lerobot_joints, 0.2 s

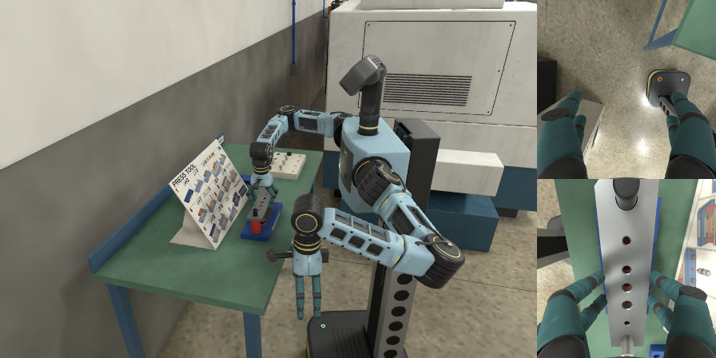R joints 88 45 -95 117 -94 86 -93, 407 -131 961, 0 -1 -100, 97 -26 0, 51, tips 19 -33 131, 19 34 131, -19 34 131, -19 -33 131. L joints 121 110 -99 119 -89 113 -79, 299 481 1081, 0 0 -100, 0 -100 0, 112, tips 19 66 131, 19 -66 131, -19 -66 131, -19 66 131. Torso joints 732. Base. Camera 379 1137 1738, 0 -88 -47, -100 1 -3
{"right_j1.pos": 87.8, "right_j2.pos": 44.8, "right_j3.pos": -94.6, "right_j4.pos": 116.6, "right_j5.pos": -94.3, "right_j6.pos": 85.5, "right_j7.pos": -93.1, "right_grip.pos": 46, "right_thumb_x.pos": 18.9, "right_thumb_y.pos": -33.2, "right_thumb_z.pos": 130.6, "right_index_x.pos": 18.6, "right_index_y.pos": 34.5, "right_index_z.pos": 131.2, "right_middle_x.pos": -18.6, "right_middle_y.pos": 34.4, "right_middle_z.pos": 131.1, "right_ring_x.pos": -18.6, "right_ring_y.pos": -33.3, "right_ring_z.pos": 131.1, "left_j1.pos": 120.7, "left_j2.pos": 109.6, "left_j3.pos": -98.5, "left_j4.pos": 119.1, "left_j5.pos": -88.8, "left_j6.pos": 112.8, "left_j7.pos": -79.5, "left_grip.pos": 100, "left_thumb_x.pos": 18.6, "left_thumb_y.pos": 66.1, "left_thumb_z.pos": 131.1, "left_index_x.pos": 18.6, "left_index_y.pos": -66.1, "left_index_z.pos": 131.0, "left_middle_x.pos": -18.6, "left_middle_y.pos": -66.1, "left_middle_z.pos": 131.0, "left_ring_x.pos": -18.6, "left_ring_y.pos": 66.1, "left_ring_z.pos": 131.0, "t1.pos": 732.3, "forward.pos": 0.0, "left.pos": 0.0, "turn_left.pos": 0.0}

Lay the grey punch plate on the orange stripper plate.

{"right_j1.pos": 87.7, "right_j2.pos": 44.7, "right_j3.pos": -94.6, "right_j4.pos": 116.5, "right_j5.pos": -94.4, "right_j6.pos": 85.5, "right_j7.pos": -93.0, "right_grip.pos": 33, "right_thumb_x.pos": 18.9, "right_thumb_y.pos": -22.2, "right_thumb_z.pos": 129.1, "right_index_x.pos": 18.1, "right_index_y.pos": 15.9, "right_index_z.pos": 127.2, "right_middle_x.pos": -19.1, "right_middle_y.pos": 15.9, "right_middle_z.pos": 127.1, "right_ring_x.pos": -19.1, "right_ring_y.pos": -15.8, "right_ring_z.pos": 127.1, "left_j1.pos": 120.7, "left_j2.pos": 109.7, "left_j3.pos": -98.5, "left_j4.pos": 119.1, "left_j5.pos": -88.8, "left_j6.pos": 112.8, "left_j7.pos": -79.5, "left_grip.pos": 100, "left_thumb_x.pos": 18.6, "left_thumb_y.pos": 66.1, "left_thumb_z.pos": 131.0, "left_index_x.pos": 18.6, "left_index_y.pos": -66.1, "left_index_z.pos": 131.0, "left_middle_x.pos": -18.6, "left_middle_y.pos": -66.1, "left_middle_z.pos": 131.0, "left_ring_x.pos": -18.6, "left_ring_y.pos": 66.1, "left_ring_z.pos": 131.0, "t1.pos": 732.5, "forward.pos": 0.1, "left.pos": -0.2, "turn_left.pos": 0.0}
